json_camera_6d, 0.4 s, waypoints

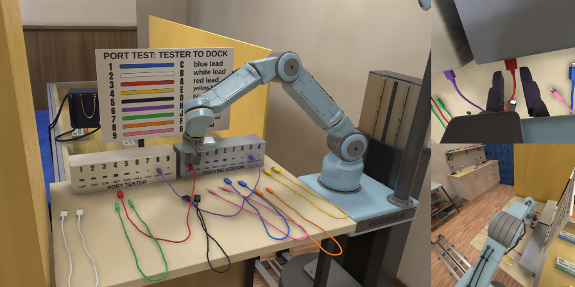R -89 60 1230, -20 78 59, 91 -7 40, 22. Base. Camera 599, 5 -93 -38
{"arm": {"position": [-0.089, 0.060, 1.230], "rotation": [-0.355, -0.622, 0.698, 0.914, -0.072, 0.400], "gripper": 0.022}, "base": [0.000, 0.000, 0.000]}

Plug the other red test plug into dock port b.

{"arm": {"position": [-0.153, 0.066, 1.148], "rotation": [-0.280, -0.511, 0.813, 0.818, 0.316, 0.480], "gripper": 0.022}, "base": [0.000, 0.000, 0.000]}
